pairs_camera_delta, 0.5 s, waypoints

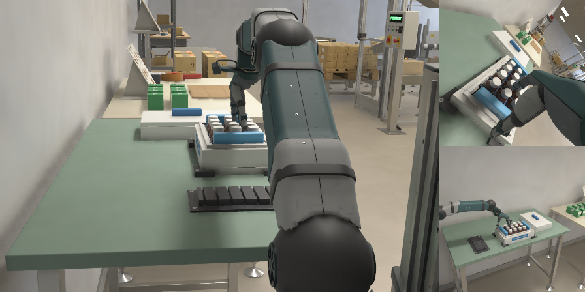R 52 -66 1267, 4 97 26, -14 -25 96, 95, tips 15 -9 124, 21 99 126, 4 102 125. Base. Camera 393, 2 -97 -26

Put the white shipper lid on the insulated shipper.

position x=+47 y=-7 z=+5 rotation rx=+2.3 ry=+12.5 rz=+12.3 grip=-47 thumb thumb_x=+0 thumb_y=+27 thumb_z=+1 index index_x=+0 index_y=-21 index_z=-1 middle middle_x=+0 middle_y=-25 middle_z=+0 | base forward=+0 left=+0 turn_left=+0.0
